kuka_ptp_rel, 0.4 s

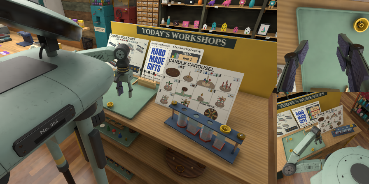R joints -72 105 58 135 57 100 110, 507 -5 128, 0 -1 -100, 1 100 -1, 54. Torso joints 621. Base. Camera -120 -442 652, 72 40 -56, 48 -88 -2

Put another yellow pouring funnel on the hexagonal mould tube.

PTP_REL {A1 -17.03, A2 -1.90, A3 4.42, A4 3.33, A5 4.21, A6 -3.10, A7 22.26}
